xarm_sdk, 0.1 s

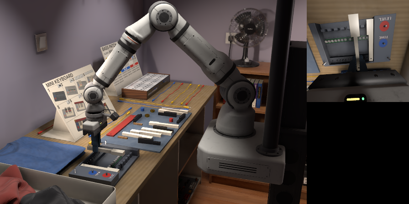R 555 212 92, 0 -1 -100, 2 100 -1, 9. Base. Camera -66 1389 718, 30 -90 -32, -95 -32 0
arm.set_servo_cartesian([555.2, 211.8, 91.5, -179.4, 0.1, 179.1])
arm.set_gripper_position(66)
base.move(0.0, 0.0, 0.0)

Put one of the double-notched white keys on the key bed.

arm.set_servo_cartesian([557.2, 232.3, 73.8, -179.7, 0.1, 179.3])
arm.set_gripper_position(0)
base.move(0.3, 0.0, 0.0)
